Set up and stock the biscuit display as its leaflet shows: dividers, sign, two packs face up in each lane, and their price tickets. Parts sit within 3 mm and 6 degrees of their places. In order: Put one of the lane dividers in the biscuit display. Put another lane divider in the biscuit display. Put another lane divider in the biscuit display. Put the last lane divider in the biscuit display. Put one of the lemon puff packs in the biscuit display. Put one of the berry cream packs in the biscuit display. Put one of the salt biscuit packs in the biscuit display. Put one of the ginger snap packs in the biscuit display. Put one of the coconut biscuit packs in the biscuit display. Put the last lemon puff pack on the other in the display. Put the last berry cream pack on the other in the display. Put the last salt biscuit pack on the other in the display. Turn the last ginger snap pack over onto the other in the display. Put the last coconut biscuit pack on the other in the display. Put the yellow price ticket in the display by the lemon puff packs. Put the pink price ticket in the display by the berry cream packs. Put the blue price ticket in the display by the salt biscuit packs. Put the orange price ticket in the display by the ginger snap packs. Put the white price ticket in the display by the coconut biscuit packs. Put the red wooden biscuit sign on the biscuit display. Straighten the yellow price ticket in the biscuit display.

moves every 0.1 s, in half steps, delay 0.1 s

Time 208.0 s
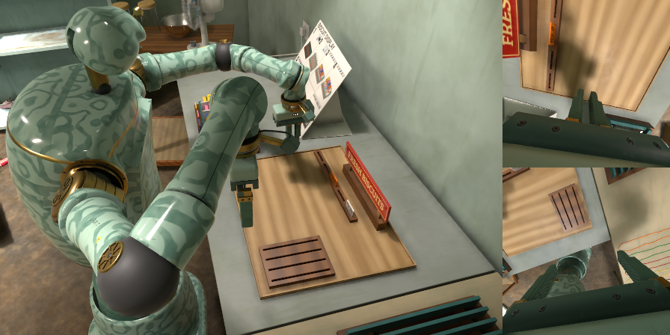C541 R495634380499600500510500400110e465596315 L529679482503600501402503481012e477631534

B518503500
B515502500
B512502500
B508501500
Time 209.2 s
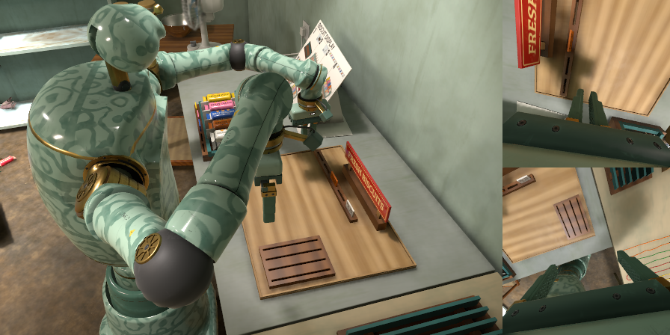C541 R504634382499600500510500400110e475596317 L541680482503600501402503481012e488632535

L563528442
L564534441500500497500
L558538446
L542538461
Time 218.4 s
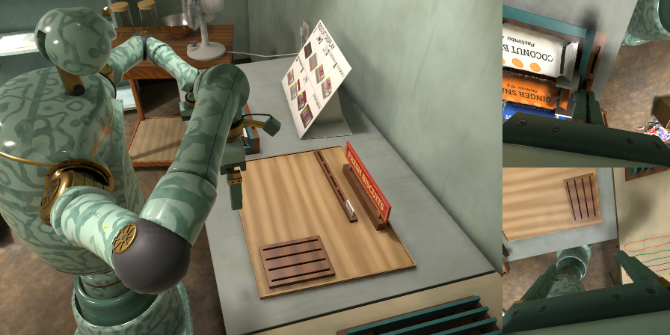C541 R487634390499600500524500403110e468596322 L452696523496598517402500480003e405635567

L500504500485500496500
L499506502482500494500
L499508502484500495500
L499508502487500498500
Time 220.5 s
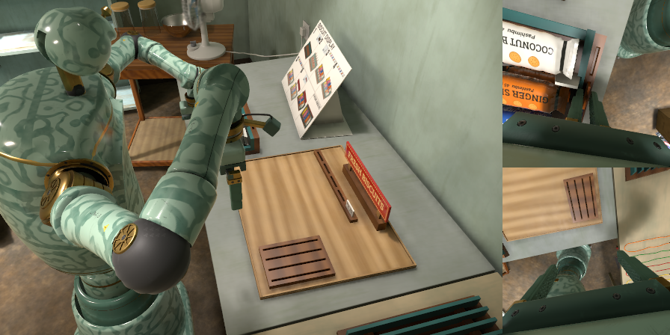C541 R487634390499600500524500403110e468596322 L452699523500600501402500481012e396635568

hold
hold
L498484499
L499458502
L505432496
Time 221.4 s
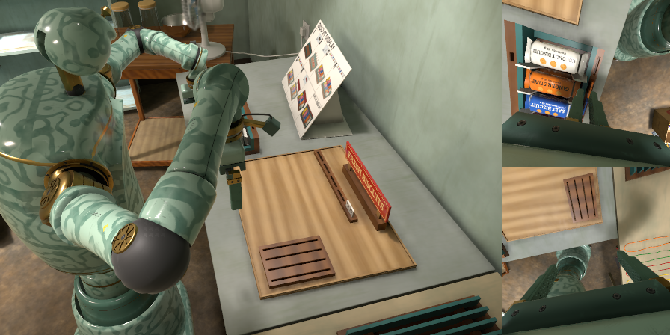C541 R487634390499600500524500403110e468596322 L458681519501600501403501478012e402630568

L591492435500490500500
L589498434498490499500
L588500436500490497500
L591498435500490497500
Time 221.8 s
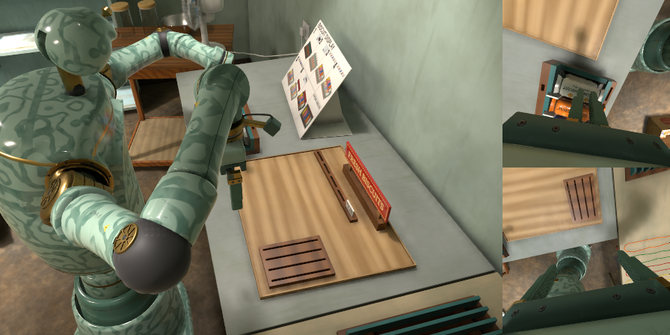C541 R487634390499600500524500403110e468596322 L478679505500600501405501470012e426630559

L591500435500490497500
L591500435501490496500
L591500435501490496500
L588500439498490496500
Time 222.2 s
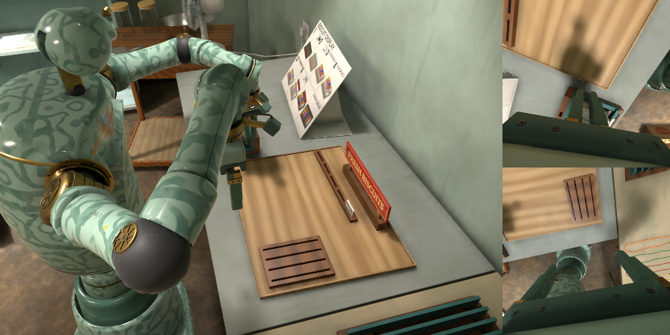C541 R487634390499600500524500403110e468596322 L498679492501600502407502463012e445629544

L586500439498490496500
L571500448501492496500
L556500459
L535500476
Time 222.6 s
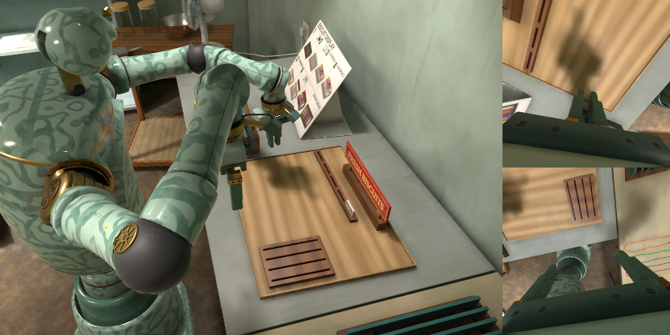C541 R487634390499600500524500403110e468596322 L515679480502600502410503457012e458629527

L514500491
hold
hold
hold
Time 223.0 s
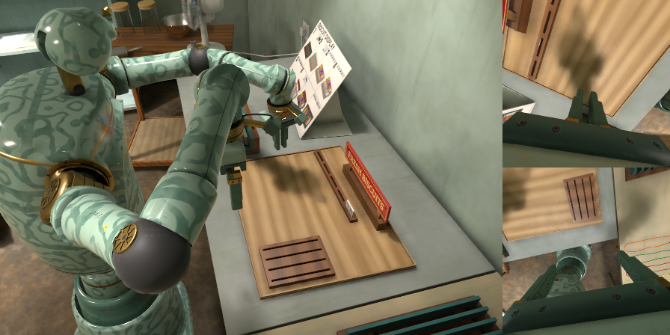C541 R487634390499600500524500403110e468596322 L518679478503600502410504457012e460629522

B501500499
B503500495
B507501491
B511502486
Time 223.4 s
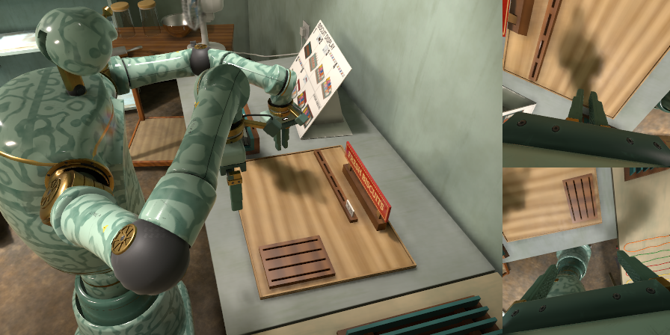C541 R487634389499600500523500403110e467596321 L519679476503600502409504458012e461629522

B514502481
B517503478
B519503475
B521503472
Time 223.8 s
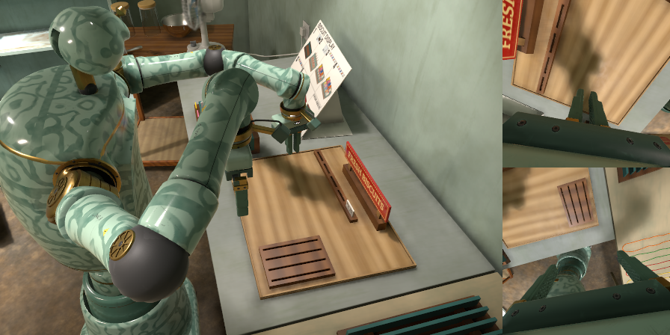C541 R491634386499600500517500401110e467596319 L528679471504600502407504464012e472629520

B522503470
B523503469
B523503470
B523503470
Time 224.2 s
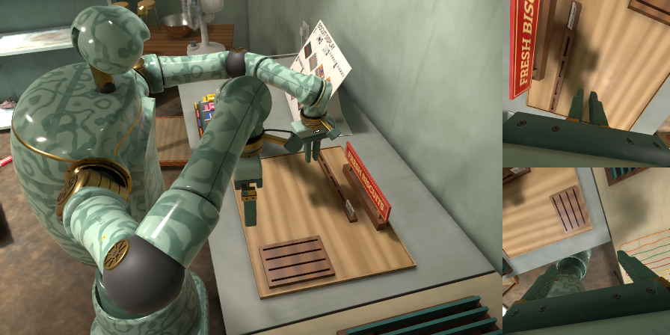C541 R496634379499600500508500400110e466596316 L541679461504600501404504472012e489629515

B521503471
B519503475
B517503478
B514502481
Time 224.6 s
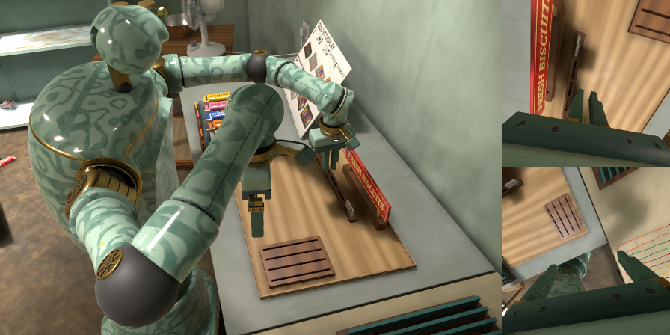C541 R500634373499600500500500400110e465596312 L552679451504600501402504480012e504629508

B511501486
B507501491
hold
hold
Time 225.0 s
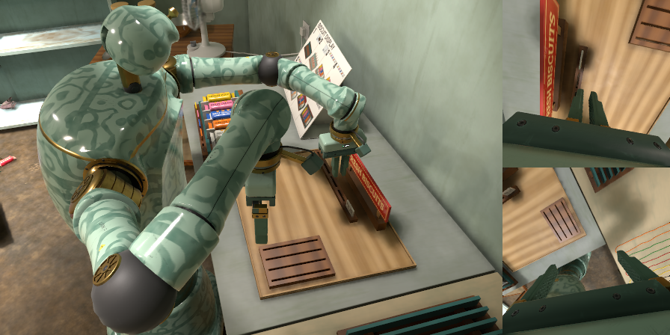C541 R502634370499600501496501400110e465596310 L556679446504600501401504484012e512629505

hold
hold
hold
hold
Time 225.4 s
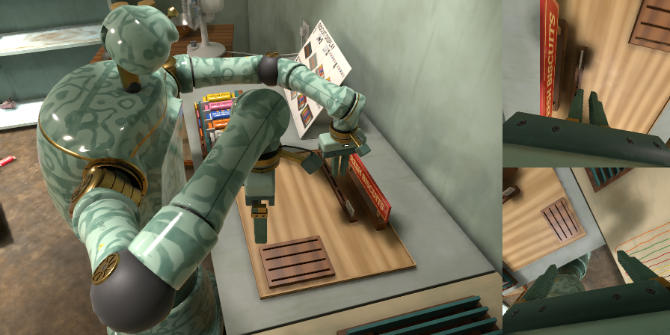C541 R502634370499600500496500400110e465596310 L556679446504600501401504484012e513629505

hold
L512512484500498500500
L527526468
L535538456500496500500
L536546455
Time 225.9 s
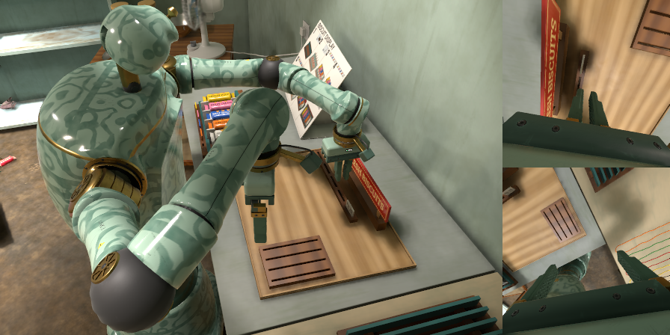C541 R502634370499600500496500400110e465596310 L559682443503600501401503483012e513631499

L528546466500498497500
L517536480500498497500
L507520490
hold
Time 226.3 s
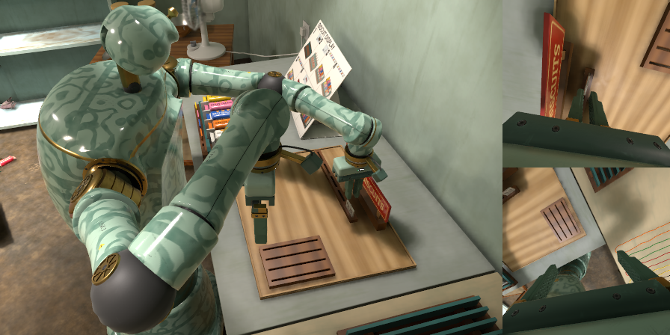C541 R502634370499600500496500400110e465596310 L565691436503600501402503481012e512636487

hold
hold
L496514499501500498503
L494530498
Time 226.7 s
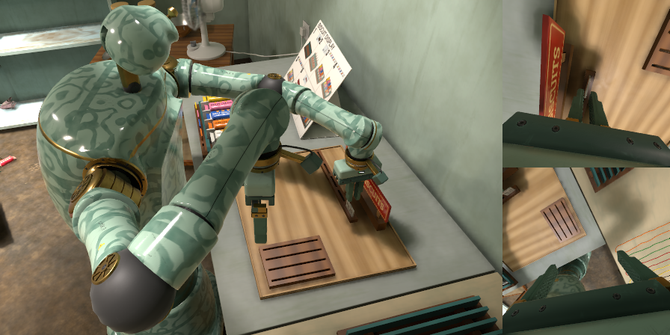C541 R502634370499600500496500400110e465596310 L565692435504600501402504481012e512636486

L496534499
L497530500501500498500
L498524499
L500516500
